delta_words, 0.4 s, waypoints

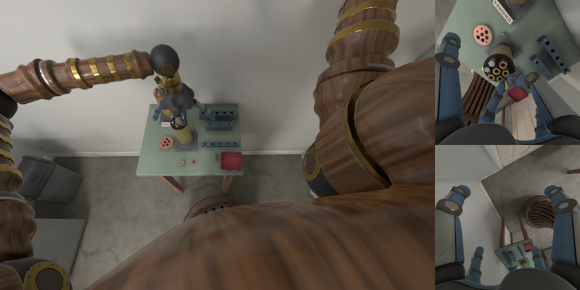R 667 402 283, 0 100 0, -93 0 -37, 195, tips 0 -110 179, 109 0 179, 0 109 179, -109 0 179. L -148 601 412, 0 100 0, -1 1 100, 7, tips 0 13 178, 126 0 172, 0 -14 179, -126 0 172. Base. Camera 829, 0 91 43, 100 0 0

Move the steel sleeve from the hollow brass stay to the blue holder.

R right 0 tipaway 0 L left 1 up 43 close 7t500493496i495500503m501510495r508500504 B500500500
